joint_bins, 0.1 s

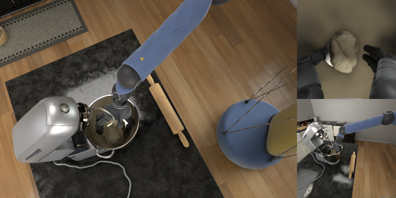R joints 88 -19 -109 49 -49 10 140, 854 480 82, 13 40 -91, 90 34 28, 103, tips 0 -65 177, 15 60 179, -15 62 178. Torso joints 863. Camera 583 663 1186, 14 -31 -94, -94 -33 -4

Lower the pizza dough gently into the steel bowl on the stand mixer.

128 128 128 128 128 128 128 178 128 128 128 128 128 128 128 128 128 128
